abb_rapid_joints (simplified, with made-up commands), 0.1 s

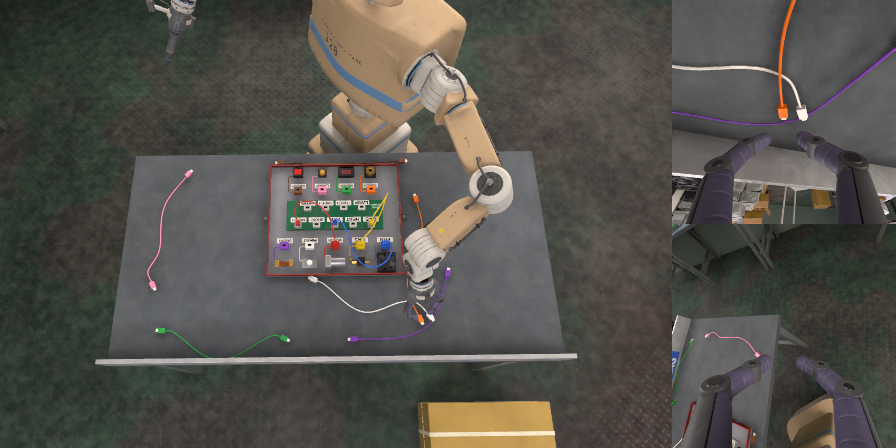R joints 140 57 -119 121 -70 -3 -77, 464 -349 282, 59 2 -80, -53 -74 -41, 27, tips 0 -22 146, 0 22 147. L joints 109 71 -127 84 -67 -17 84, 375 642 65, 14 39 -91, -94 33 0, 28, tips 0 22 146, 0 -22 146. Torso joints 480. Base. Camera 703 664 1437, -22 -26 -94, -76 65 0
T_ROB_R: MoveAbsJ [140.3,57.3,-118.7,121.2,-69.7,-3.0,-76.6], v10, fine, tool0;
T_ROB_R: g_MoveTo 27.3;
T_ROB_R: Set_thumb [0.0,-22.3,146.3];
T_ROB_R: Set_index [0.0,21.7,146.9];
T_ROB_L: MoveAbsJ [108.8,70.7,-126.6,84.1,-67.4,-16.7,83.7], v10, fine, tool0;
T_ROB_L: g_MoveTo 27.5;
T_ROB_L: Set_thumb [0.0,22.0,145.7];
T_ROB_L: Set_index [0.0,-22.1,146.3];
Set_torso [480.3];
Set_base [0.0,0.0,0.0];

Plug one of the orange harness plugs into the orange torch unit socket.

T_ROB_R: MoveAbsJ [140.5,57.2,-118.6,121.0,-69.8,-2.8,-76.6], v10, fine, tool0;
T_ROB_R: Set_thumb [0.0,-22.7,146.3];
T_ROB_R: Set_index [0.0,22.0,147.0];
T_ROB_L: MoveAbsJ [104.5,67.6,-125.1,80.7,-66.5,-13.6,86.3], v200, fine, tool0;
T_ROB_L: g_MoveTo 27.9;
T_ROB_L: Set_index [0.0,-22.1,146.0];
Set_torso [478.6];
